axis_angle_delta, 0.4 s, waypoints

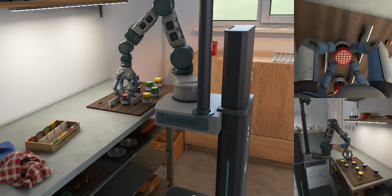R 448 -73 70, 7 1 -100, 81 -58 5, 56, tips 0 -37 157, 37 0 157, 0 37 157, -37 0 157. Base. Camera -393 1319 592, 43 -84 -32, -90 -44 -3

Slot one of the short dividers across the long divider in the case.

position: -0.2 -0.4 2.0; rotation: 0.49 0.56 -0.67 0.7; gripper: 5.3; thumb: 0.0 0.5 0.0; index: -0.5 0.0 0.0; middle: 0.0 -0.5 0.0; ring: 0.6 0.0 0.0
base: 0.0 0.0 0.0
